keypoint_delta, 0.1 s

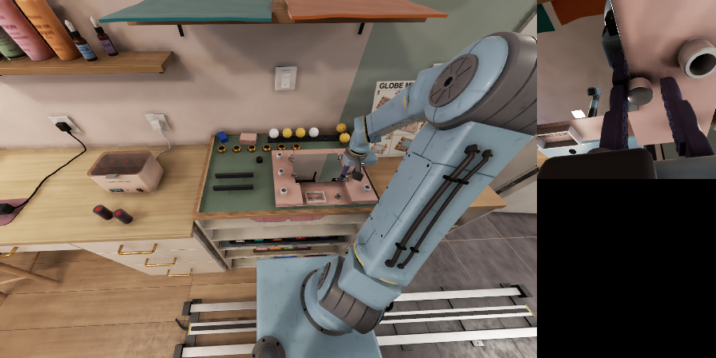R 295 521 445, 0 100 0, 100 0 5, 28. Base. Camera 577, 0 79 62, 100 0 0

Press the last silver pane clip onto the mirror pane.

R500500501492500500508500500 B500500500
